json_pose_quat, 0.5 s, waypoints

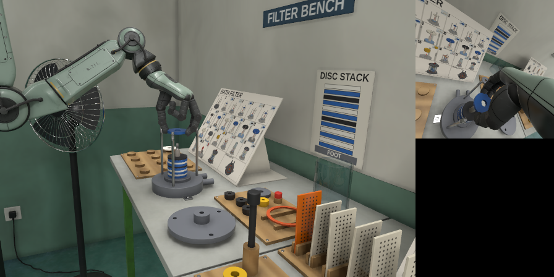R 456 214 173, -1 -1 -100, 100 0 -1, 48, tips 20 22 149, 31 89 150, 8 90 150, -14 52 68. Base. Camera 657 -651 353, -13 97 -23, 99 13 1
{"arm": {"position": [0.456, 0.214, 0.173], "rotation": [0.001, -0.706, -0.708, 0.005], "gripper": 0.048, "thumb": [0.020, 0.022, 0.149], "index": [0.031, 0.089, 0.150], "middle": [0.008, 0.090, 0.150], "ring": [-0.014, 0.052, 0.068]}, "base": [0.000, 0.000, 0.000]}

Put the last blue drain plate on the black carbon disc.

{"arm": {"position": [0.455, 0.214, 0.155], "rotation": [-0.002, -0.707, -0.708, 0.002], "gripper": 0.034, "thumb": [0.021, 0.035, 0.147], "index": [0.030, 0.083, 0.149], "middle": [0.008, 0.083, 0.148], "ring": [-0.014, 0.051, 0.068]}, "base": [0.000, 0.000, -0.001]}
